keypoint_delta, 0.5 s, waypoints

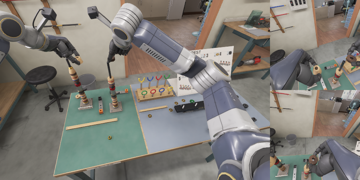R -102 282 484, -46 88 11, 23 0 97, 17, tips 16 24 124, 15 66 126, 7 44 66, -10 42 59, -21 41 53. L -244 280 462, 46 88 10, 20 0 -98, 14, tips 16 -24 124, 15 -63 126, 7 -44 67, -10 -41 59, -22 -41 54. Base. Head -12 45. Camera 654, 0 71 70, 100 0 0

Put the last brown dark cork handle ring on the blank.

R480510505504499515497499486t500505499i501494499m500500500r500500500l500500500 L500501501497499511503499484t500494499i501505498m500500500r501500501l501501501 B500500500
